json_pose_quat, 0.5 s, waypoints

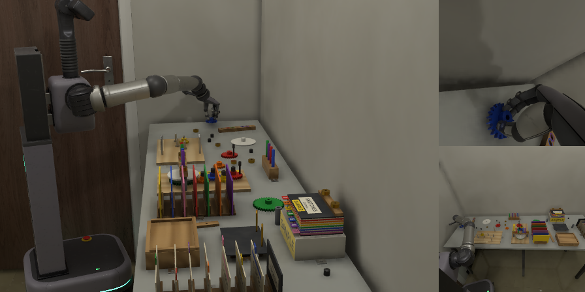R 670 50 37, -1 0 -100, 97 26 -1, 14, tips 13 25 105, 20 51 105, 5 52 105, -8 34 53. Base. Camera -191 -2179 655, 36 88 -30, 93 -38 -1
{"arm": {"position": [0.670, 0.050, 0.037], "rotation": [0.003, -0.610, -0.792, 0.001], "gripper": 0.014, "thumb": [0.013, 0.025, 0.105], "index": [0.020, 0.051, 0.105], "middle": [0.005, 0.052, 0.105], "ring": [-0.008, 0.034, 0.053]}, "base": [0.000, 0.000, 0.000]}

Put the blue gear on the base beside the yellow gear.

{"arm": {"position": [0.670, 0.050, 0.087], "gripper": 0.000, "thumb": [0.014, 0.034, 0.102], "index": [0.019, 0.046, 0.104], "middle": [0.005, 0.046, 0.103], "ring": [-0.008, 0.034, 0.049]}}
